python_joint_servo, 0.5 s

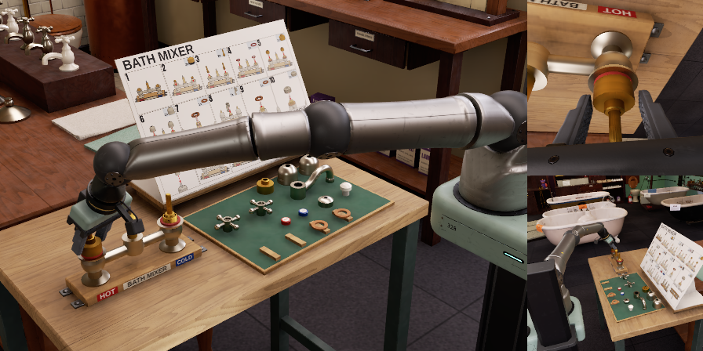R joints 15 80 -50 34 31 56 43, 713 -438 931, 11 -46 -88, 97 24 0, 48. Torso joints 583. Base. Camera 1186 677 1680, -56 -69 -47, -77 64 -1
arm.servo_j([0.260, 1.389, -0.870, 0.593, 0.544, 0.982, 0.744])
arm.gripper.move(0.048)
torso.move(0.583)
base.move(0.000, 0.000, 0.000)

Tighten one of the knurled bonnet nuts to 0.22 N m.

arm.servo_j([0.294, 1.225, -0.620, 0.872, 0.582, 0.706, 0.090])
arm.gripper.move(0.008)
